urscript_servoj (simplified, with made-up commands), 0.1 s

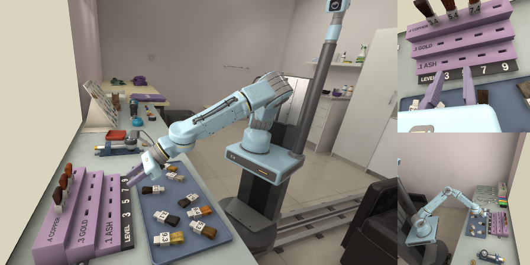R joints -35 59 -51 90 -57 -13 -70, 773 -5 878, 75 -29 -60, -36 -93 -1, 37. Torso joints 449. Base. Camera 983 475 1215, -66 -66 -35, -73 68 9
servoj([-0.6044, 1.0326, -0.8926, 1.5778, -1.0035, -0.2193, -1.2187])
rq_move(123)
set_torso([0.449])
set_base([0.000, 0.000, 0.0000])

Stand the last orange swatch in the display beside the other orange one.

servoj([-0.7643, 1.0270, -0.9572, 1.7152, -0.8993, -0.2264, -1.2496])
set_base([0.000, 0.000, -0.0002])
